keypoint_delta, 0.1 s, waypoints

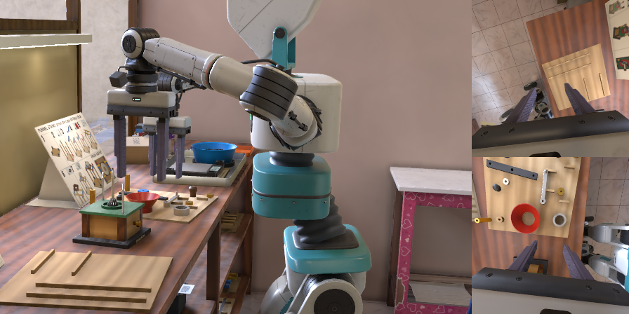R -190 425 1924, -1 100 0, 96 1 -28, 68. L -183 299 1344, 0 100 0, -97 0 25, 75. Base. Camera 573, 1 19 98, 100 -3 0

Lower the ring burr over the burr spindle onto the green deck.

R534537548501501497503499503 L500500500500501501500501500 B500500500
